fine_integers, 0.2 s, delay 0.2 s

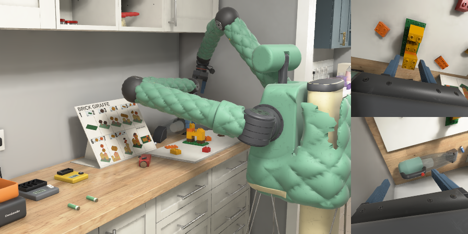R 733 -468 258, 11 14 -98, -1 99 14, 110. L 616 -185 111, 0 0 -100, 3 100 0, 50. Camera -545 1833 576, 52 -84 -18, -85 -53 0
73285,-46782,25774,6,30240,2076,11000,61555,-18459,11139,501,31393,-36,4971

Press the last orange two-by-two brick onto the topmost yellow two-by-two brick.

73167,-46761,25878,-5,30219,2088,11000,61379,-18713,13499,770,31391,-22,4972
